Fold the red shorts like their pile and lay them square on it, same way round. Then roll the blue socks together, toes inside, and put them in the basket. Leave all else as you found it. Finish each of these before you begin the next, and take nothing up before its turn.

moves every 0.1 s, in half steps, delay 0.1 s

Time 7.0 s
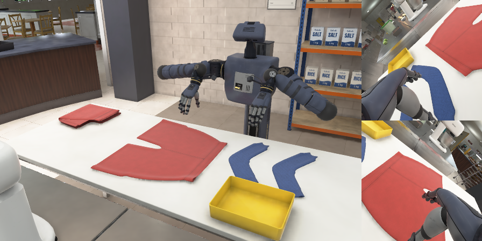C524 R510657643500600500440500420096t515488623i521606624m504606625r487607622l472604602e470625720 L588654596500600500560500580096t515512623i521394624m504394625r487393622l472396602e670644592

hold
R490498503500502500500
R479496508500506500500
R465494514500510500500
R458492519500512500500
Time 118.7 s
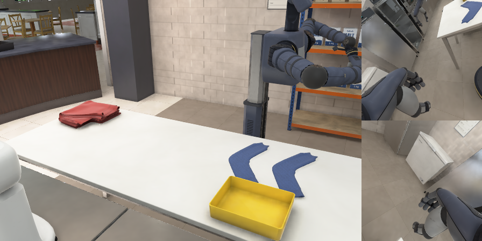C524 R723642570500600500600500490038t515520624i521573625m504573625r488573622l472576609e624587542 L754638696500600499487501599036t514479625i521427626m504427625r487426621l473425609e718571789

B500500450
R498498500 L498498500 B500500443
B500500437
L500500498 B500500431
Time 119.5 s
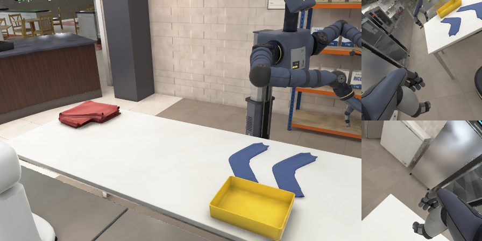C524 R668642543500600500587500450038t515520624i521573625m504573625r488573622l472576609e570587557 L749638645500600500529500596036t514479625i521427626m504427625r487426621l473425609e754571748

B500500418
B500500418
L500500500 B500500419
B500500421
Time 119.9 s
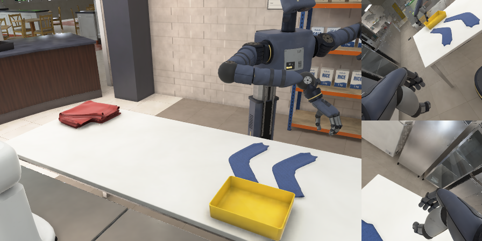C524 R638642539500600500574500432038t515520624i521573625m504573625r488573622l472576609e542587576 L739638621500600500549500587036t514479625i521427626m504427625r487426621l473425609e767571716

B500500424
B500500428
B500500433
B500500438
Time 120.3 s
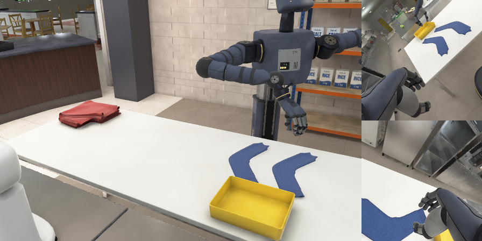C524 R607642541500600500557500418038t515520624i521573625m504573625r488573622l472576609e522587599 L724638599500600500567500574036t514479625i521427626m504427625r487426621l473425609e771571687

R502500500 B500500445
B500500452
L502500502 B500500460
B500500468
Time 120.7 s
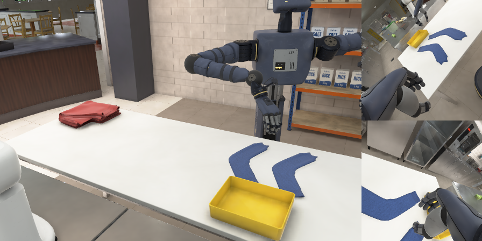C524 R587642547500600500544500410038t515520624i521573625m504573625r488573622l472576609e511587616 L711638587500600500577500563036t514479625i521427626m504427625r487426621l473425609e771571666

R502500502 B500500477
B500500486
R504498500 L502500502
hold
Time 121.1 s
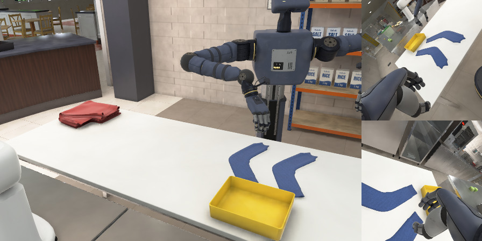C524 R581642549500600500540500408038t515520624i521573625m504573625r488573622l472576609e508587622 L706638584500600500580500559036t514479625i521427626m504427625r487426621l473425609e770571660

hold
R500500500
hold
hold
R500504500 L500504500
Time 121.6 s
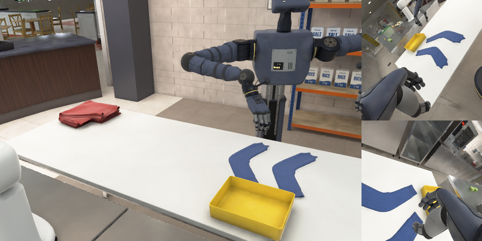C524 R581642549500600500540500408038t515520624i521573625m504573625r488573622l472576609e509587622 L706638584500600500580500560036t514479625i521427626m504427625r487426621l473425609e770571660

R500518500e500518500 L500518500e500518500
R500534500e500536500 L500534500e500536500
R500546500e500546500 L500546500e500546500
R500548500e500546500 L500548500e500544500
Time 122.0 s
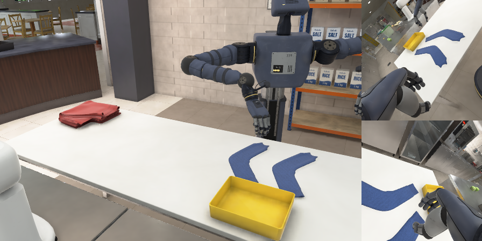C524 R581650549500600500540500408038t515520624i521573625m504573625r488573622l472576609e509593622 L707646584500600500580500560036t514479625i521427626m504427625r487426621l473425609e770577660

R500544500e500544500 L500544500e500544500
R500532500e500536500 L500532500e500538502
R500514500 L500516500e500524500
R500502502 Le500506500
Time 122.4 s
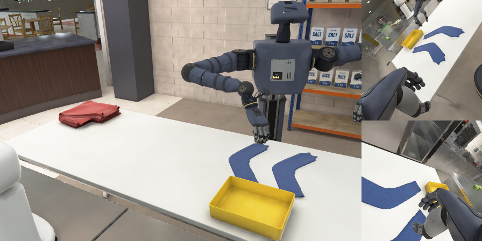C524 R581656549500600500540500408038t515520624i521573625m504573625r488573621l472576609e509601622 L707652584500600500580500560036t514479625i521427626m504427625r487426621l473425609e770585660

hold
L500500502
hold
L498500500
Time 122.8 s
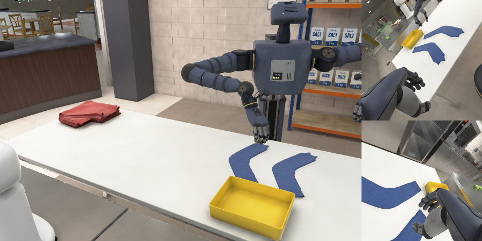C524 R581656549500600500540500408038t515520624i521573625m504573625r488573621l472576609e508601622 L707652584500600500580500560036t514479625i521427626m504427625r487426621l473425609e770585661

R498502496 L486502500
R493506493500502500500 L472502499
R491508491500504500500 L460504498
R491510489500504500500 L451504497
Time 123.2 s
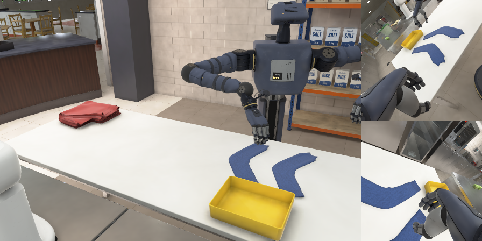C524 R580657548500600500539500408038t515520624i521573625m504573625r488573622l472576609e509601622 L701652584500600500580500560036t514479625i521427626m504427625r487426621l473425609e770587657

R490510487500504500500 L445504498
R489510487500504500500 L440506501
R489512487500506500500 L434506499
R486514485500506500500 L430508500
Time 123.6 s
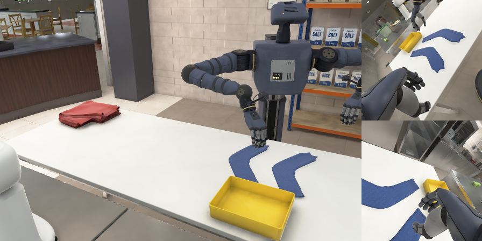C524 R578659545500600500536500407038t515520624i521573625m504573625r488573622l472576609e509602621 L688653583500600500580500560036t514479625i521427626m504427625r487426621l473425609e770596646

R486514483500506500500 L426508500
R486516483500506500500 L422510503
R486518485500506500500 L418510503500498500500
R486518483500506500500 L416512505
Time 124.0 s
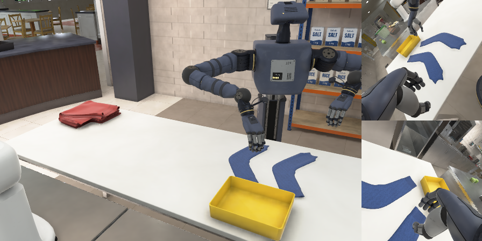C524 R574663541500600500531500405038t515520624i521573625m504573625r488573622l472576609e510604621 L669656584500600500580500561036t514479625i521427626m504427625r487426621l473425609e765611629

R486518481500506500500 L414514506e444566412
R484520484500506500500 L412516508
R484522486498508500500 L410516508
R486522483498508500500 L411518510
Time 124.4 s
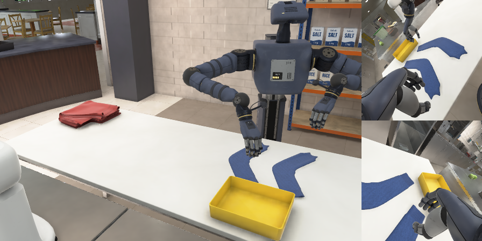C524 R572667538500600500526500404038t515520624i521573625m504573625r488573622l472576609e510606620 L653659585500600500580500561036t514479625i521427626m504427625r487426621l473425609e751625610

R488522483500506500500 L411520512
R488524485500506500500 L413522514
R489524487500508500500 L413522516
R487524487500508500500 L415524516
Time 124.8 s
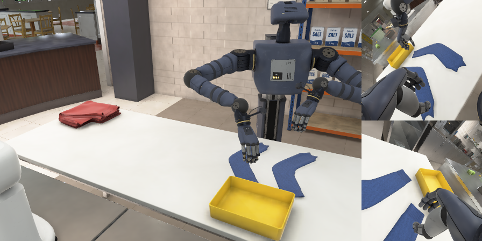C524 R569672535500600500521500402038t515520624i521573625m504573625r488573621l472576609e512608618 L634663588500600500580500561036t514479625i521427626m504427625r487426621l473425609e731637598

R489524489500506500500 L417526517e412534468
R491526491500506500500 L420528519
R493524491500506500500 L426528520
R493524491498506500500e507506493 L430530520500498500500
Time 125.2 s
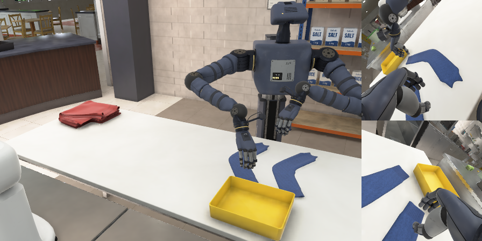C524 R567678532500600501517500401038t515520624i521573625m504573625r488573622l472576609e513611617 L616669592500600500580500561036t514479625i521427626m504427625r487426621l473425609e712645593

R495524494498506500500 L434532521
R496522496500506500500 L438534521
R498522496500506500500 L446534520
R498520496500506500500 L454536517
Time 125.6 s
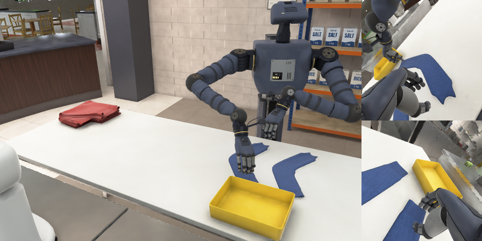C524 R566683531500600500512500401038t515520624i521573625m504573625r488573622l472576609e514613616 L603677596500600500579500561037t514479625i521427626m504427625r487426621l473425609e698650594

R500520498500504500500 L462538516
R500516498500504500500 L469536513
R500514500 L479536510
R500512500500502500500 L489534507
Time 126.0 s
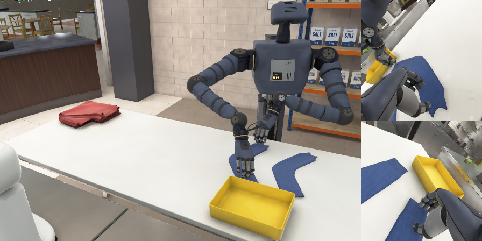C524 R565687531501600500509500400038t515520624i521573625m504573625r488573621l472576609e515615616 L596685599501600500579500561037t514479625i521427626m504427625r487426621l473425609e692654597

R500508500 L494520505
hold
L500500500
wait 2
R500504500 L502504500e504496496
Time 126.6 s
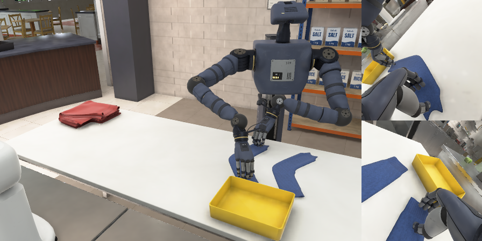C524 R565688531500600500509500400038t515520624i521573625m504573625r488573622l472576609e515615616 L595687600500600500579500561037t514479625i521427626m504427625r487426621l473425609e692655598

R500508500498502500500 L502510500
R500514500 L502514500498500502500
R502516500498500500500 L500516500
R500516502 L500514500
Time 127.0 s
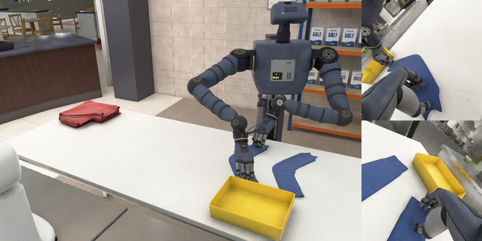C524 R565690530500600499508499400038t515520624i521573625m504573625r488573621l472576609e516617616 L595690599499600499579501561037t514479625i521427626m504427625r487426621l473425609e693656598

R500514502 L502512500
L502508500
hold
L500504500500500500500
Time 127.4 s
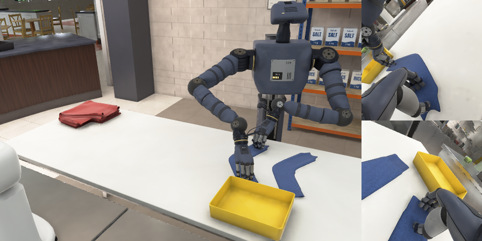C524 R565692531500600499508499400038t515520624i521573625m504573625r488573622l472576609e516618616 L595691599499600499579502561037t515479625i521427626m504427625r487426621l473425609e694656599

Lt501501500
Lt501501499m500499500
Rt500503500i500497500m500497500r500497500l500496500 Lt501495500i500504500m500503500r500503500l500504500
R500506502t500504500i500496500m500495500r500495500l500494500 L498504498i500506500m500505500r500505500l500505500
R499506506i500495500m500495500 L498504496i500506500l500505500
R499504508t500504500i500495500m500495500r500495500l501495500 L495504494t500495500i500507500m500505500r500505500l500505500
R499506508t500504500i500495500m500495500r500495500l501495500 L493504495t500494500i500507500m500505500r500505500l500505500
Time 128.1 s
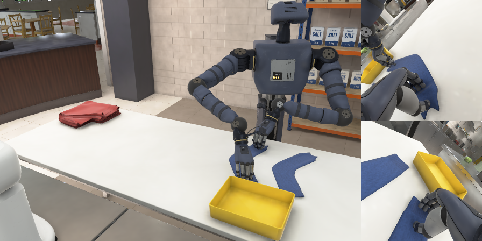C524 R565692531500600499508499400030t515524624i521569625m504568625r488569621l472570609e516618617 L595691599499600499579502561027t515475625i521433626m504432625r487431621l473430609e693656599

R499506508t500503500i500495500m500495500r500495500l500495500 L493504495i500507500m500505500r500505500l500505500
R497506510t500503500i500495500m500495500r500495500l500496500 L496506496t500495499i500507499m500505500r500505500l500505500
R497506510500500500500t500503500i500495500m500495500r500495500l500496500 L496506496t500494499i500507499m500505500r500505500l500505500
R499506510t500502501i500495500m500495500r500495500l500495500 L496504496t500495500i500507500m500505500r500505500l500505500
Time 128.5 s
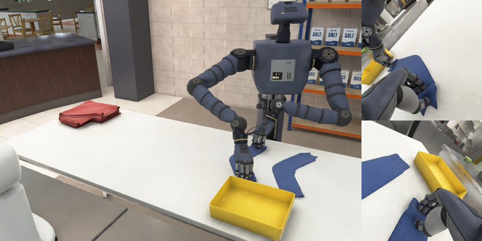C524 R565692533500600498509498400018t515529624i521563625m504562625r488562622l472564609e515618618 L593691598499600499579502561014t515469624i521441626m504439625r487437622l472436609e692656599

R499506508t500502501i500495500m500495500r500495500 L495504494i500505500m500504500r500505500l500505500
R497506508t500503501i500495500m500495500r500495500l500495500 L495504494t500497500i500506500m500504500r500505500l500505500
R499506508t500504500i500495500m500495500r500495500l500495500 Lt500495500i500506499m500504500r500505500l500505500
Rt500504500i500495500m500495500r500495500l500495500 Lt500495500i500506499m500504501r500505500l500505500
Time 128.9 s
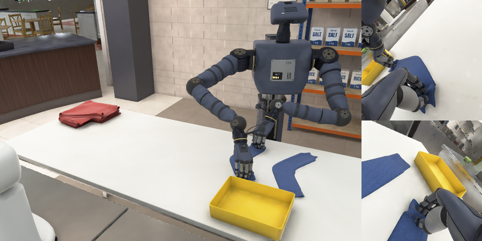C524 R565692534500600498509498400007t515534624i521557626m504556625r488556622l472559609e514618619 L592691597499600499579502561003t515465625i521448626m504445625r487444622l472443609e691656598

R498506502t500504500i500494500m500495500r500495500l500495500 Lt500494500m500504501r500505500l500505500
Rt500504500i500494499m500495500r500495500l500495500 Lt500493499m500505500r500505500l500505500
Rt500505500i500493498m500495500r500495500l500495500 Lt500497499i500505498m500506499r500506500l500505500
Rt500507500m500495500l501496500 Lt502482494i499510496m500504498
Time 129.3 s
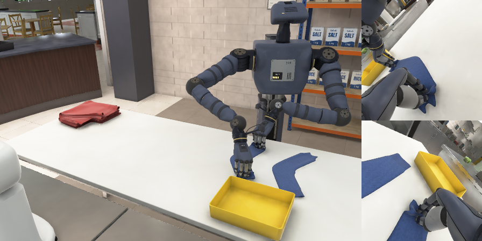C524 R565691535500600498509498400000t515536625i521552626m504551626r487550622l472552609e514618619 L592691597499600499579502561000t515463626i522449626m504449626r487450622l472449609e691656598

Rt501516495i499491497m500496498 Lt504466484i497519491m500507495
Rt504533485i498481492m501491495 Lt507454473i496526487m501511493
Rt507546472i496473486m501486492
Rm501486492
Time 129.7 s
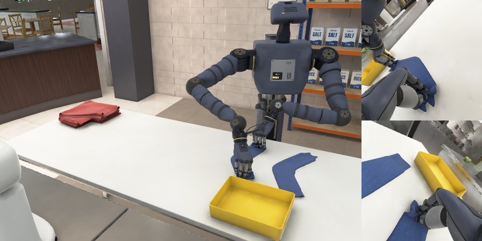C524 R565691535500600498509498400000t515538625i521550625m505549626r488547622l473549609e514618619 L592691597499600499579502561000t514459624i522450626m502451624r487453622l472451609e691656598

L500504498t507456473i496526485
Ri496474486m501486492
Rt506546472
Li496527485
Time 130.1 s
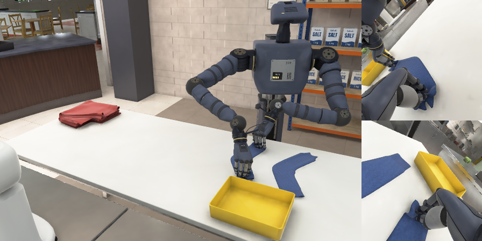C524 R565691535500600498509498400000t515539625i522549625m504547626r488547622l473549609e514618619 L592691597499600499579502561000t514458624i522449626m502451624r487453622l472451609e691656598

hold
R500500500 L504496498
R502490500 L508486495
R506482497e499484494 L509478491
R509474495500502500500 L511472493502502500500
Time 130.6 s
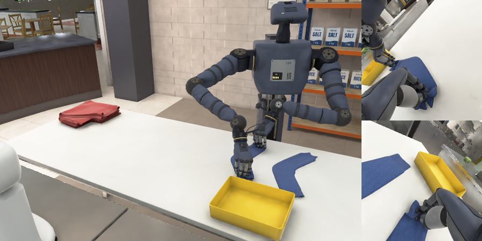C524 R565690535500600499509499400000t515539625i522549625m504547626r488547622l473549609e514616618 L593690597499600499579502561000t514458624i522448626m502451624r487453622l472451609e692655597

R511470493 L515468492
R513470492502502500500 L517468490500502498500
R517470490 L519470488500502498500
R519472490502502500500 L523472487e520478484
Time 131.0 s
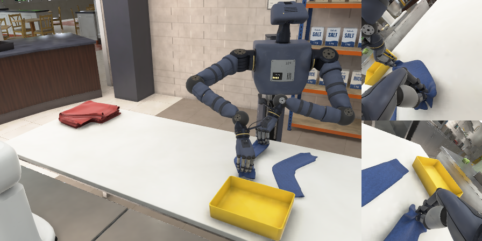C524 R568684533500600499507499400000t515539625i522550625m504547626r488547622l473549609e515614616 L596683595499600499580501560000t514457624i522448626m502451624r487453622l472451609e695652595

R521474488 L528474485502502498500
R523476487500502500500 L532478482
R528478485500502500500 L536480480500504500500
R532480480500504500500 L540482477
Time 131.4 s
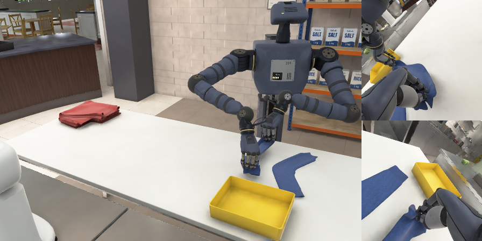C524 R573678530500600500506500400000t515539625i522550625m504547626r488547622l473549609e518612612 L603678591500600500581500559000t514457624i522448626m502451624r487453622l472451609e702648592

R538482478500504500500 L543484475500504500500
R540484477500504502500 L545486473
R542486477500504500500 L547490473500504500500
R542490477500504500500 L547494473500504500500
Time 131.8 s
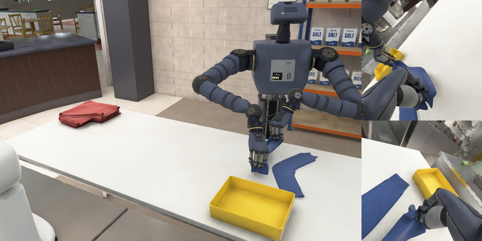C524 R581675526500600500503500400000t515539625i522550625m504547626r488547622l473549609e524612606 L612674586500600500582500557000t514457624i522448626m502451624r487453622l472451609e713644592

R540496477500504500500e537494470 L547498475500504500500
R542502477498504500500 L545502475500504500500
R540504477498504500500 L545506475
R540508477500504500500 L545508475502504500500
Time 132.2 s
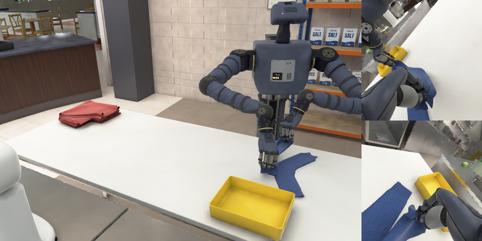C524 R591674520500600500500500400000t515539625i522550625m504547626r488547622l473549609e533612600 L624674579500600500584500554000t514457624i522448626m502451624r487453622l472451609e724640595

R538510478500504500500 L543508475
R536510480 L542510475500502500500
R532510482500502500500 L538512480500502500500
R528512485500504500500 L534512482500504500500
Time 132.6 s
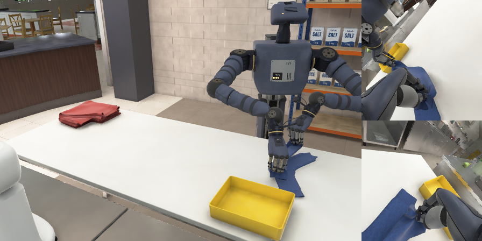C524 R598677515500600500498500400000t515539625i522550625m504547626r488547622l473549609e541614596 L633677574500600500585500552000t514457624i522448626m502451624r487453622l472451609e732637599

R525516487 L528514483e525484511
R523518487498502500500 L526518485500502500500
R519520490498502500500 L525520485
R517520492 L521522488500502500500
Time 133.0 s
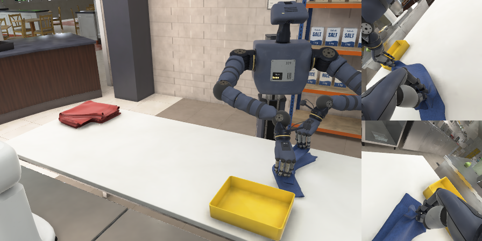C524 R603680513500600500496500400000t515539625i522550625m504547626r488547622l473549609e548617593 L638680571500600500586500551000t514457624i522449626m502451624r487453622l472451609e738635602

R513518492500502500500 L517520490
R511516493 L513518492
R506510495 L508510497
hold
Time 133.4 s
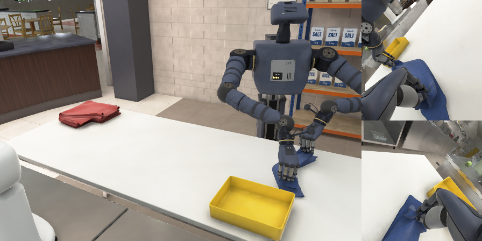C524 R606684511500600500495500400000t515539625i522550625m504547626r488547622l473549609e551619593 L641684569500600500587500550000t514457624i522449626m502451624r487453622l472451609e739635603

L500500500
L500500500
hold
R500500500
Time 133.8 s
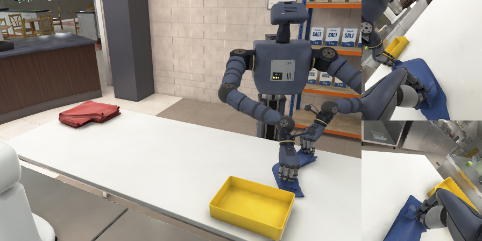C524 R606684511500600500495500400000t515539625i522550626m504547626r488547622l473549609e551619593 L642684569500600500587500550000t514457624i522449626m502451624r487453622l472451609e740635603

hold
R500502500 L500502500
R500508500 L498506502
R498512502 L498512502
R498516502 L498516502
R498520500 L498520502
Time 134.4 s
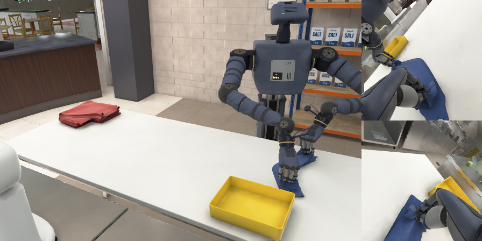C524 R606686511500600500495500400000t515539625i522550626m504547626r488547622l473549609e552620593 L641686569500600500587500550000t514457624i522449626m502451624r487453622l472451609e739636604

R498520500 L498520502
R496518500498500500500 L498518502
R498516500 L498516502498502500500
R498512502 L498512502
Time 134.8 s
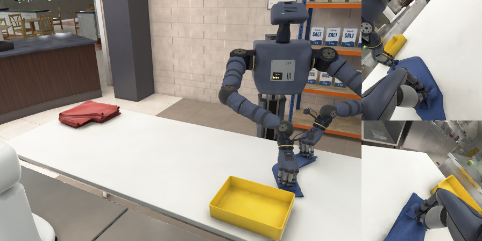C524 R605690511500600499495499400000t515539625i522550626m504547626r488547622l473549609e552622593 L641690569500600500587500550000t514457624i522449626m502451624r487453622l472451609e739638605

hold
hold
hold
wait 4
R500504496t506541476i496477488m502490494r500502500l499502500 L502502502t507462477i496525487m503509495r500498500l500498500
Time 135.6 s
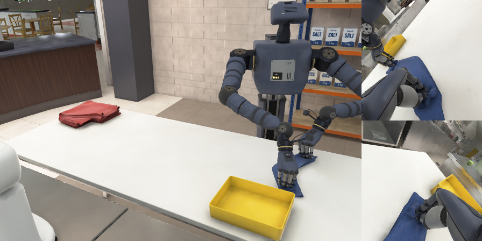C524 R605690511500600499495499400000t515539625i522550626m503547626r488547622l473549609e552622594 L641691570500600499587501549000t514457624i522449626m502451624r487453622l472451609e739638605

R499504494t503521490i499496498m500503498r499509501l499508501e508496495 L504502504t504482490i498508495m502498498r500488501l498491501
R499504494t500492499i499515501m500518500r499519501l498520501e506494495 L506502503500500502500t501510500i499486501m501482501r499480501l499480501
R499504492t500479501i500522500m501525501r500521501l500522500 L508500503t501523500i499484499m501478501r500480500l500479500
R499502492t500475501i499522498m502518500r501517500l501515499 L508500503t501527501i500480499m501480501r501488499
